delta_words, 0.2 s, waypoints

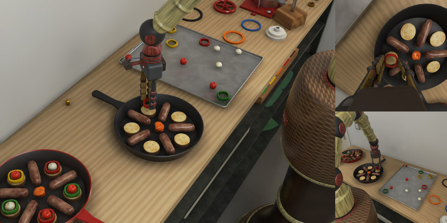R 20 1156 1288, 1 100 0, 34 -1 -94, 45. Base. Camera 1226, 5 68 73, 100 -7 0

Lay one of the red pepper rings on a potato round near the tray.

R left 1 down 9 close 3 B500500500
